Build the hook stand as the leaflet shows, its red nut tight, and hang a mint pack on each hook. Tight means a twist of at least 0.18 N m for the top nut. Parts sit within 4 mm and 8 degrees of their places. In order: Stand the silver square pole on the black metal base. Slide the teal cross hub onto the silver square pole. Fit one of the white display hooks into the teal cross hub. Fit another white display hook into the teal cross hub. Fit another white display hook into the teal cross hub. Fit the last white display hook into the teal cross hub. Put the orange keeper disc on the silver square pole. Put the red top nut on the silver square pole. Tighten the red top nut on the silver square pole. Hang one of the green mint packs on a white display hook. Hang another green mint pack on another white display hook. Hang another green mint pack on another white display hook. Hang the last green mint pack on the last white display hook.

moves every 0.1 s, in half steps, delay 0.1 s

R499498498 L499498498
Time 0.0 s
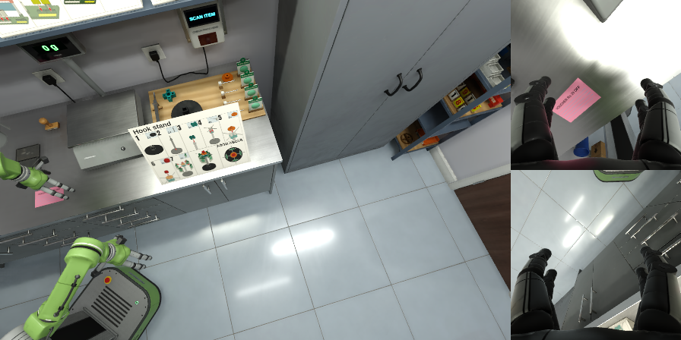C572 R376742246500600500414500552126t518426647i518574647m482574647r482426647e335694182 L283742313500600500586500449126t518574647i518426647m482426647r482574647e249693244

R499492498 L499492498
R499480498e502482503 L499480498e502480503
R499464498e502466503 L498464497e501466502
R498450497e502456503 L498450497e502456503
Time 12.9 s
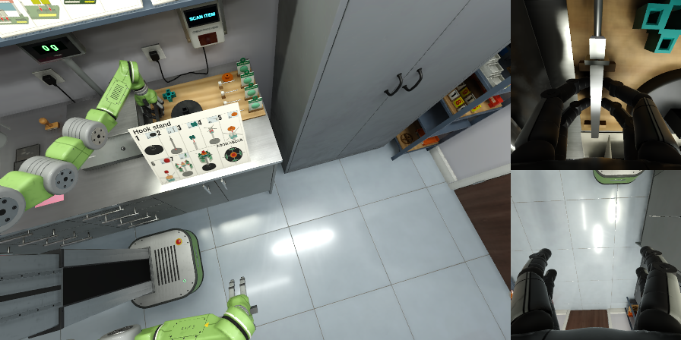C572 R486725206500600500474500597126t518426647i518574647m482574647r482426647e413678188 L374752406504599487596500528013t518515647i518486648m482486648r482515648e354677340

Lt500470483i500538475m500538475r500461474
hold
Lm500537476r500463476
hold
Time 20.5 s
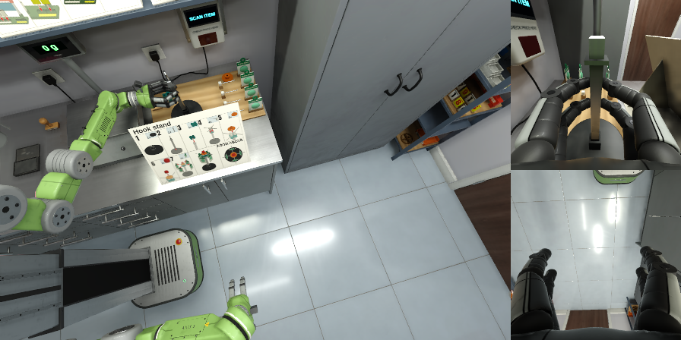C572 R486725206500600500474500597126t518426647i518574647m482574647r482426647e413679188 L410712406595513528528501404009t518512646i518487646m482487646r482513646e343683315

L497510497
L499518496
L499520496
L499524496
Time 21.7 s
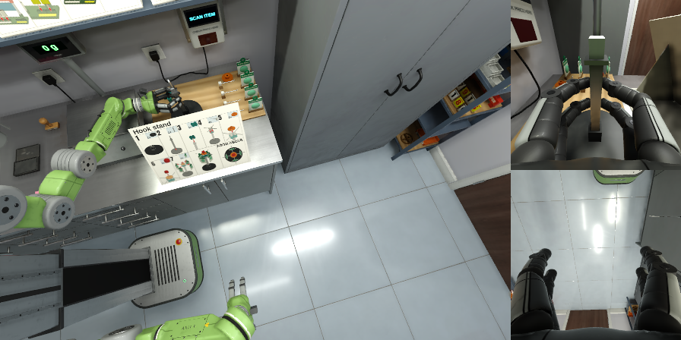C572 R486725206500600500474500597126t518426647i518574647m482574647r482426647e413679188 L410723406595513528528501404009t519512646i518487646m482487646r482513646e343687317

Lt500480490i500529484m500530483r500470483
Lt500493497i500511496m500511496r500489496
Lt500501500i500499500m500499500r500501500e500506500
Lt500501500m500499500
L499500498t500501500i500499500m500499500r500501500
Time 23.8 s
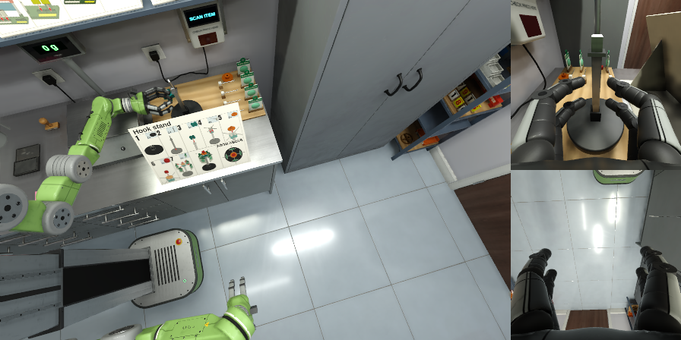C572 R486725206500600500474500597126t518426647i518574647m482574647r482426647e413679188 L399722404594522527528501404031t519523647i518476647m482476647r482524647e340688312

L432490500486500554500
L430490502484500556500e495458514
L432490508482500557500
L432492510482500557500
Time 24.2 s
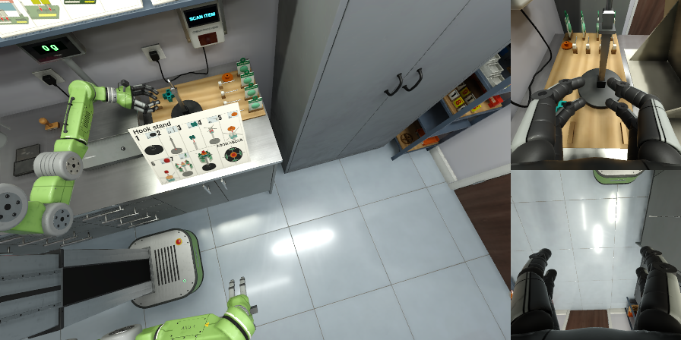C572 R486725206500600500474500597126t518426647i518574647m482574647r482426647e413679188 L386721404581554524527501404031t519523647i518476647m482476647r482524647e338680312

L433492512484502556500
L433494514485502558500
L433494514485500558500
L435494513484500556500
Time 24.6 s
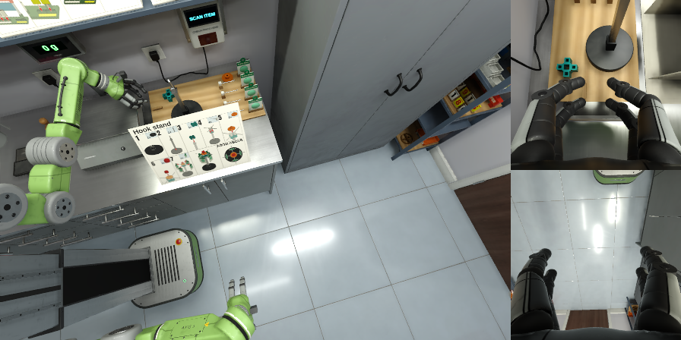C572 R486725206500600500474500597126t518426647i518574647m482574647r482426647e413679188 L368721407547587513526501404031t519523647i518476647m482476647r482524647e339670320

L437494513484500556500
L443494511486500554500
L455494508489500542500
L468494505491500529500
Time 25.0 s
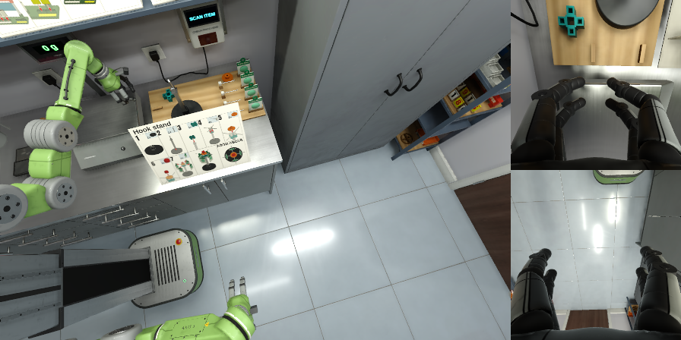C572 R486725206500600500474500597126t518426647i518574647m482574647r482426647e413679188 L355721410514599504526500404031t519523647i518476647m482476647r482524647e342661330

L482496501496500518500
hold
hold
hold
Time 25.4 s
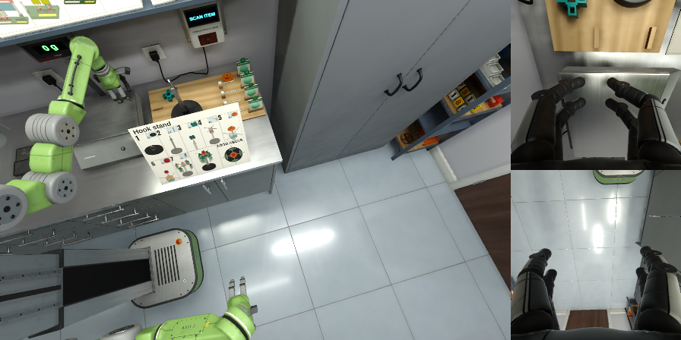C572 R486725206500600500474500597126t518426647i518574647m482574647r482426647e413679188 L351721410500600500526500404031t519523647i518476647m482476647r482524647e344659333

hold
hold
B506500500
B516500501
B527500502
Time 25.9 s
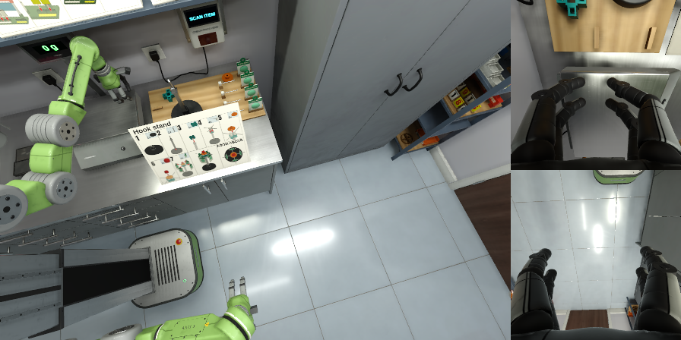C572 R487725206500600500474500597126t518426647i518574647m482574647r482426647e414679188 L351721411500600500526500404031t519523647i518476647m482476647r482524647e345659334

B536500503
B543501503
B546501503
B547501503
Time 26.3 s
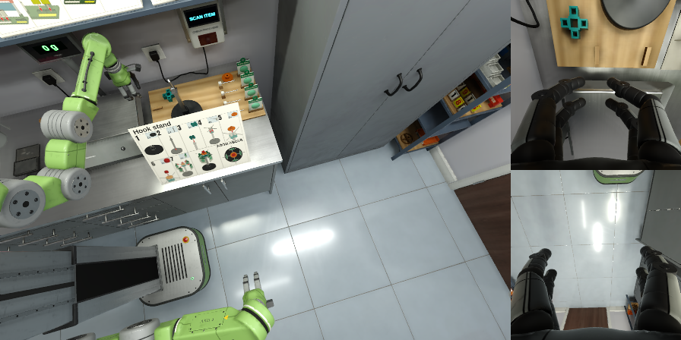C572 R501725211500600500473500596126t518426647i518574647m482574647r482426647e428679193 L364721415500600500527500404031t519523647i518476647m482476647r482524647e358659338

B544500503
B538500503
B530500503
B520501502
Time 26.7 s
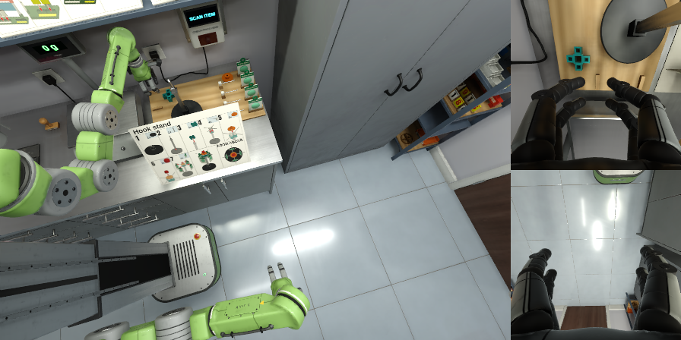C572 R521726218500600500472500596126t518426647i518574647m482574647r482426647e447679199 L382721421500600500528500404031t519523647i518476647m482476647r482524647e376659343

B509500500
hold
hold
hold
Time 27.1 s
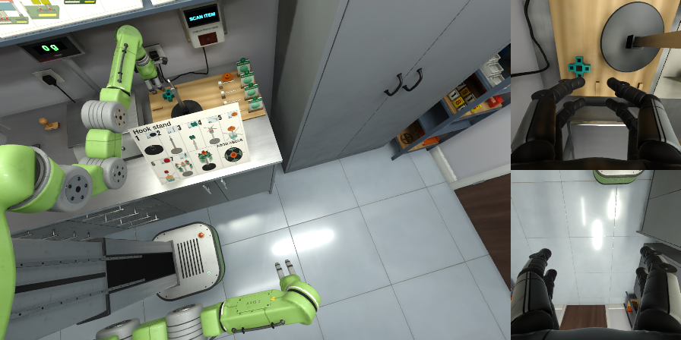C572 R525725220500600500472500596126t518426647i518574647m482574647r482426647e452679200 L386721422500600500528500404031t519523647i518476647m482476647r482524647e380659344

hold
hold
hold
hold
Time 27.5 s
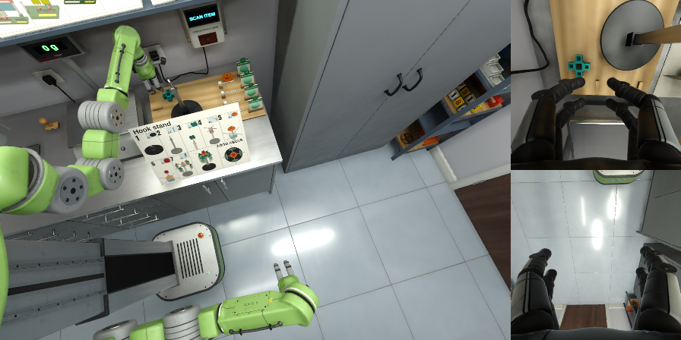C572 R525725220500600500472500596126t518426647i518574647m482574647r482426647e452679200 L385721422500600500528500404031t519523647i518476647m482476647r482524647e381659345

hold
hold
Re502498501 L495514505e500514510
L498534515
